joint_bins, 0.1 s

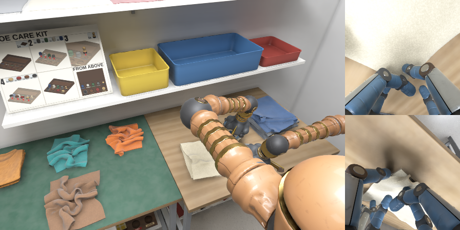R joints 45 66 -114 128 32 -86 8, 554 -84 25, 41 1 -91, 11 99 6, 40, tips 0 -47 179, -21 0 142, 0 12 178, -48 0 179. L joints 4 84 -111 76 76 -68 -19, 736 -112 26, 20 4 -98, 11 99 7, 40, tips 0 12 179, -21 0 142, 0 -48 179, -72 0 179. Torso joints 346. Base. Camera 25 507 920, 72 -27 -64, -35 -94 1

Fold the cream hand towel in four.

128 128 128 128 128 128 128 52 128 128 128 128 128 128 128 128 128 128 128 128 128 128 128 128 128 128 128 52 128 128 128 128 128 128 128 128 128 128 128 128 128 128 128 128
